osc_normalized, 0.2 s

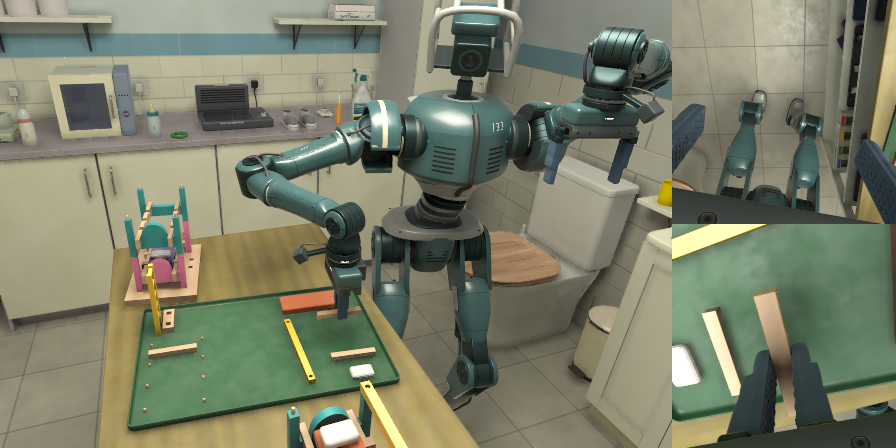R 401 -339 80, 0 0 -100, -99 -15 0, 13. L 477 62 406, 0 0 -100, 0 -100 0, 110. Base. Camera 1202 -458 691, -88 11 -45, 11 99 4

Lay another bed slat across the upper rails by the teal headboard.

[-0.093, -0.166, 0.220, -0.002, -0.006, -0.015, 0.84, 0.000, 0.000, 0.000, 0.000, 0.000, 0.000, -1.00, 0.000, 0.000, 0.000]
